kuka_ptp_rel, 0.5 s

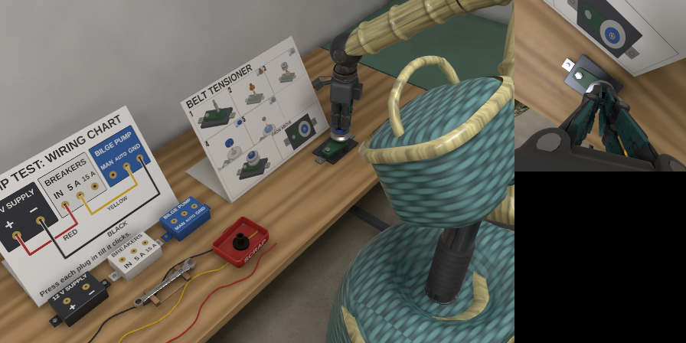R joints 153 38 3 109 -47 -51 -11, 667 -448 939, 0 1 -100, 48 -88 -1, 8. Torso joints 556. Base. Camera -140 439 1874, 59 -42 -69, -63 -78 -6

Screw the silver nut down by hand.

PTP_REL {A1 -0.61, A2 -13.14, A3 -10.13, A4 0.08, A5 19.81, A6 8.29, A7 48.57}
GRIP(0.0)
SET_torso({t1 -1.4})
